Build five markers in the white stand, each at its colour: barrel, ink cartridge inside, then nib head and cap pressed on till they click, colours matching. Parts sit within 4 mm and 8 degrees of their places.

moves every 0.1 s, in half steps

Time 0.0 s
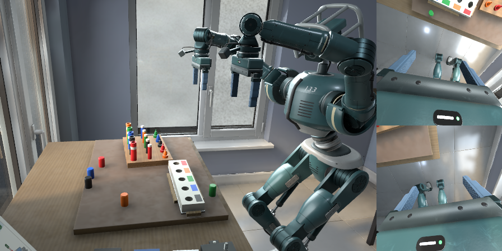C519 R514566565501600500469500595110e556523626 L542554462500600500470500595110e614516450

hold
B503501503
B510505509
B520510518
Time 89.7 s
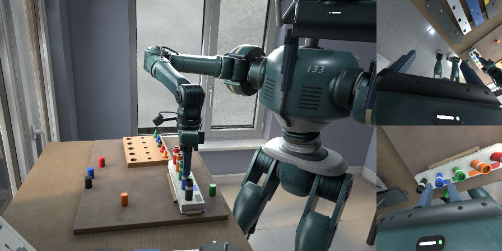C519 R503599435500600500491500600035e473531502 L551524354500600500428500570110e620486378

hold
R498492506
R493480518
R485476540
R479482566e495486574
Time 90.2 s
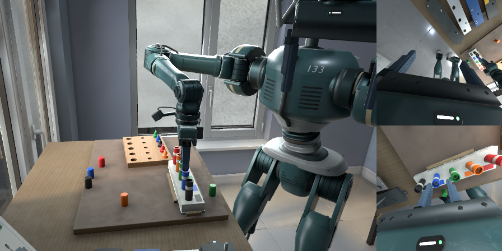C519 R501596438500600500491500600035e472530507 L551524354500600500428500570110e620486378

R471488585
R468492594
R466492597
R466492597
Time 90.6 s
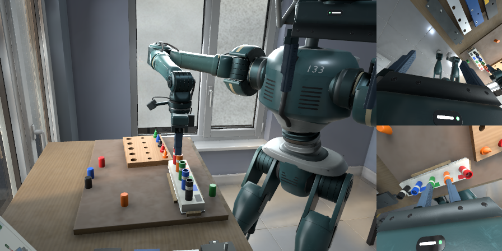C519 R495594457500600499491501600035e473530529 L551524354500600500428500570110e620486378

R467494598
R467498598
R466508597
R467524592
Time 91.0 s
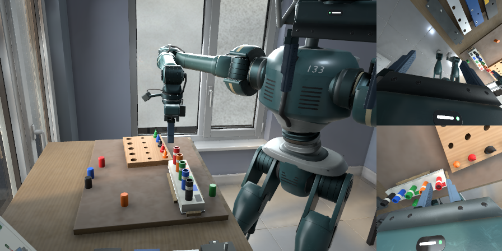C519 R488594477500600499491501600035e481534553 L551524354500600500428500570110e620486378

R473540579503500500500
R482552556
R490552531
R495544512
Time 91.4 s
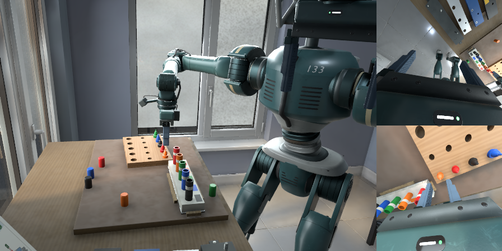C519 R484603490500600500491500600035e489538564 L551524354500600500428500570110e620486378

R497528503
R500516500
hold
R501502498
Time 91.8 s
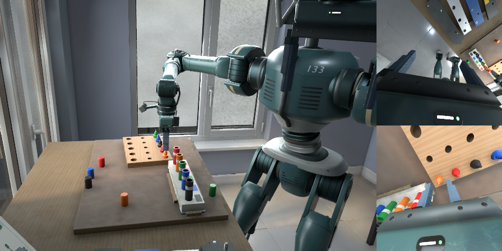C519 R484607490500600500491500600035e489538564 L551524354500600500428500570110e620486378

hold
hold
hold
R500514500
R501530498
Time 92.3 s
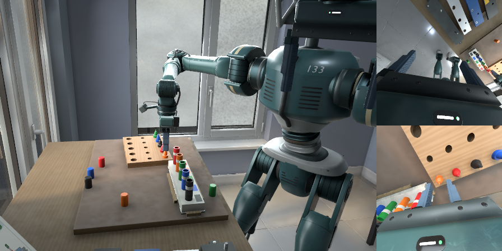C519 R484608490500600500491500600035e488539564 L551524354500600500428500570110e620486378

R501536498
R500534500
R499526502
R500516500
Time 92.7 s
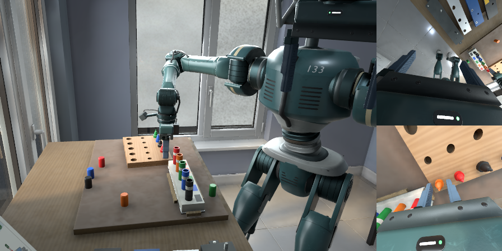C519 R484615490500600500491500600035e487539562 L551524354500600500428500570110e620486378

R498508499
R500502500
hold
hold
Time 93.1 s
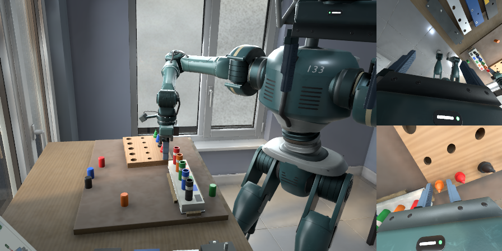C519 R484616490500600500491500600035e487539562 L551524354500600500428500570110e620486378

R500500500500500500479
hold
hold
hold
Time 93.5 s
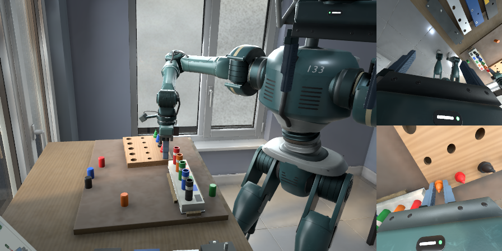C519 R484616490500600500491500600020e487539562 L551524354500600500428500570110e620486378

R500496500
R501478498500500500493
R502454494
R504428485
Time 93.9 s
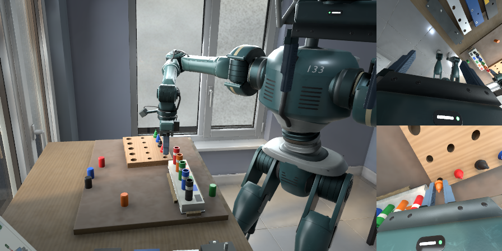C519 R484610489500600500491500600019e488539562 L551524354500600500428500570110e620486378

R511414475
R522412456e476478464
R531420435e461468438
R539438416e450462411
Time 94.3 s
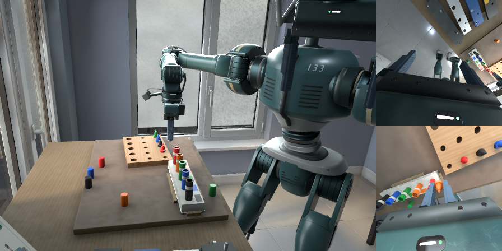C519 R489592479500600500491500600019e483535556 L551524354500600500428500570110e620486378

R543460408e451466396
R540482411e461468397
R535500427
R520516454
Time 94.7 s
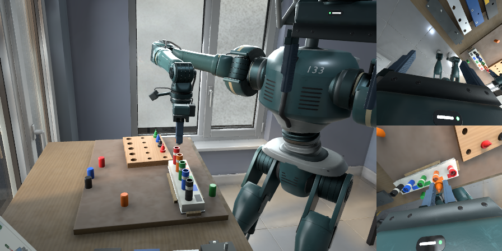C519 R497589462500600501491499600019e474528535 L551524354500600500428500570110e620487378

R510524479
R502522494
R501514498
hold
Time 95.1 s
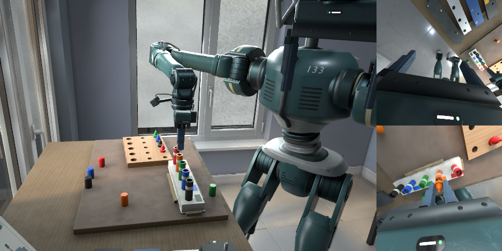C519 R497593461500600500491500600019e474529531 L551523354500600500428500570110e620487378

hold
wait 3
R500512500
R499522502
R499526502
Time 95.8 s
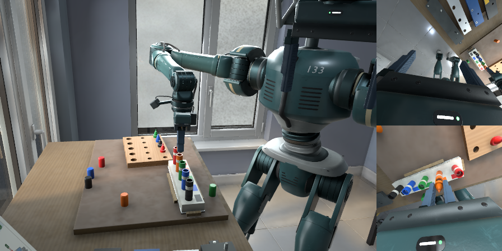C519 R497595461500600500491500600019e473530531 L551524354500600500428500570110e620487378

R498524499
R500526500
R502534501
R500540503
